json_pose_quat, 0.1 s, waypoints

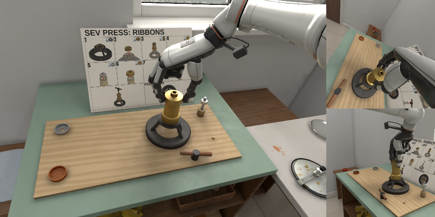R 763 -133 172, -1 1 -100, 53 85 0, 50, tips 21 29 176, 35 100 178, 9 101 177, -14 57 88, -30 56 79. Camera 343 163 559, 64 -40 -65, -46 -88 10
{"arm": {"position": [0.763, -0.133, 0.172], "rotation": [0.007, -0.276, -0.961, -0.002], "gripper": 0.050, "thumb": [0.021, 0.029, 0.176], "index": [0.035, 0.100, 0.178], "middle": [0.009, 0.101, 0.177], "ring": [-0.014, 0.057, 0.088], "little": [-0.030, 0.056, 0.079]}}

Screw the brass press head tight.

{"arm": {"rotation": [0.003, -0.407, -0.913, -0.001], "gripper": 0.037, "thumb": [0.023, 0.048, 0.172], "index": [0.032, 0.087, 0.175], "middle": [0.009, 0.092, 0.175], "ring": [-0.014, 0.058, 0.084], "little": [-0.030, 0.057, 0.076]}}
